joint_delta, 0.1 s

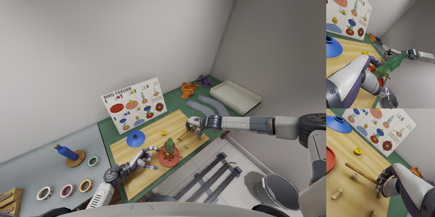R joints 75 50 -115 96 -138 17 -138, 543 -191 76, 5 5 -100, 78 63 7, 5, tips 15 37 124, 22 57 124, 4 58 123, -10 40 66, -22 39 59. L joints -25 13 -9 103 105 -46 -17, 336 37 112, -8 -99 -10, -100 8 1, 78, tips 16 0 125, 24 -93 125, 7 -93 125, -10 -40 66, -22 -39 59. Torso joints 800. Base. Head -1 47. Camera 130 -1 731, 68 -1 -73, -1 -100 0

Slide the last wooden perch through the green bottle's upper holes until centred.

R511502472498487369455495t500507498i499497499m500497499r500500500l500500500 L501500500499501499500501t500500500i500501500m500501500r500500500l501500499 B500500500 E501500
